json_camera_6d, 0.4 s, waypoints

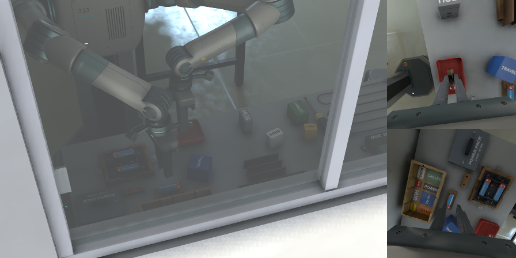R -80 114 1803, 6 70 72, -46 -61 64, 30. L -34 -12 1992, 1 71 70, 28 67 -68, 17. Base. Camera 1446, -1 -71 -70
{"right": {"position": [-0.080, 0.114, 1.803], "rotation": [-0.884, 0.371, -0.284, -0.463, -0.614, 0.639], "gripper": 0.030}, "left": {"position": [-0.034, -0.012, 1.992], "rotation": [0.959, -0.209, 0.193, 0.284, 0.672, -0.684], "gripper": 0.017}, "base": [0.000, 0.000, 0.000]}

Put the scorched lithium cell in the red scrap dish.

{"right": {"position": [-0.071, 0.133, 1.814], "rotation": [-0.958, 0.213, -0.190, -0.285, -0.674, 0.681], "gripper": 0.030}, "left": {"position": [-0.034, -0.012, 1.992], "rotation": [0.959, -0.210, 0.192, 0.284, 0.672, -0.684], "gripper": 0.000}, "base": [0.000, 0.000, 0.000]}
